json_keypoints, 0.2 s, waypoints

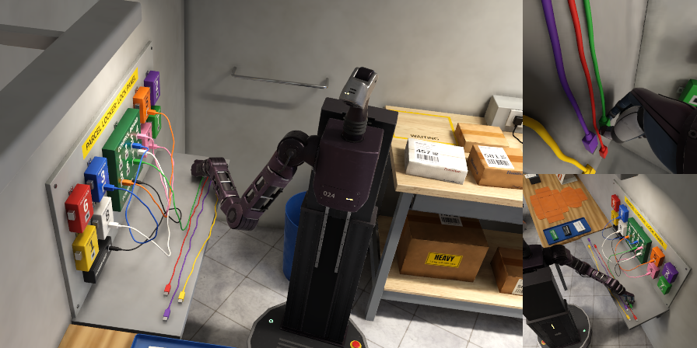R -195 -554 864, -77 1 -64, 13 -98 -17, 1, tips 13 30 105, 13 52 106, 6 36 61, -9 34 54, -18 33 49. Base. Camera 1429 54 2152, -79 -18 -59, -28 96 8
{"arm": {"points": [-102.6, -555.2, 940.3, -196.2, -543.1, 865.4, -193.5, -564.1, 861.7], "thumb": [12.7, 29.9, 104.7], "index": [13.2, 51.6, 105.6], "middle": [5.6, 36.5, 61.2], "ring": [-8.6, 34.0, 54.4], "little": [-18.0, 32.5, 49.5]}, "base": [0.0, 0.0, 0.000]}

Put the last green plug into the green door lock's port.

{"arm": {"points": [-103.0, -555.2, 944.5, -196.5, -543.8, 869.5, -194.0, -563.4, 866.1], "thumb": [14.5, 40.3, 101.0], "index": [14.2, 39.6, 101.6], "middle": [5.6, 36.5, 58.2], "ring": [-8.6, 34.0, 52.5], "little": [-17.1, 32.5, 48.0]}, "base": [0.1, -0.1, 0.000]}
